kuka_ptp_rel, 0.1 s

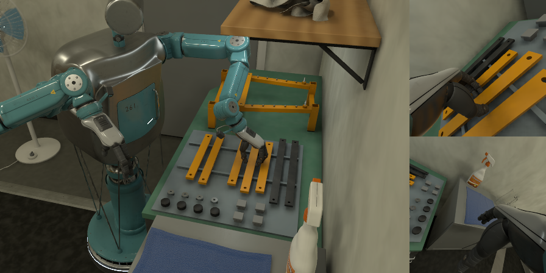R joints 151 85 -110 139 81 -90 63, 401 -340 263, 0 0 -100, 98 -21 0, 96, tips 15 -12 123, 21 106 124, 4 106 125. L joints 107 24 -118 100 52 -72 110, 571 126 35, 0 0 -100, -94 -33 0, 27, tips 15 -25 125, 24 -67 126, 6 -67 125. Torso joints 239. Base. Camera 1017 -815 852, -47 68 -57, 82 57 -1

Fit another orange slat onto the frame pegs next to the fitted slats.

L: GRIP(9.4)
L: SET_thumb({thumb_x 1.0, thumb_y -15.5, thumb_z -4.5})
L: SET_index({index_x -1.2, index_y 4.6, index_z -1.6})
L: SET_middle({middle_x -0.5, middle_y 4.4, middle_z -2.2})
